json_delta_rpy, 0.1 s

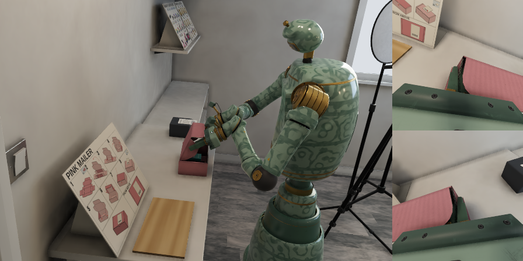R 513 -46 930, 85 5 -52, 3 -100 -4, 2. L 490 131 930, 84 18 -52, 24 -97 4, 2. Base. Camera 269 1468 1551, 14 -92 -37, -98 -18 7

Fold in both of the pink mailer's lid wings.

{"right": {"position": {"x": -5.6, "y": -1.3, "z": -5.3}, "rotation": {"roll": 0.2, "pitch": -5.3, "yaw": 0.4}, "grip": 0.00}, "left": {"position": {"x": -5.0, "y": -1.0, "z": -5.2}, "rotation": {"roll": 0.9, "pitch": -4.9, "yaw": -1.0}, "grip": 0.00}}
